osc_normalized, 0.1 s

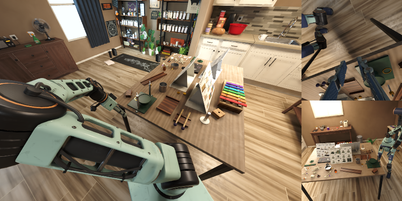R 460 102 946, 2 -39 -92, 94 32 -12, 34. Base. Camera -6 102 1493, 64 -29 -71, -42 -91 0

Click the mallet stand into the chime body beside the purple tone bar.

[0.000, 0.000, 0.000, 0.000, 0.000, 0.000, 0.51, 0.157, 0.054, -0.042]
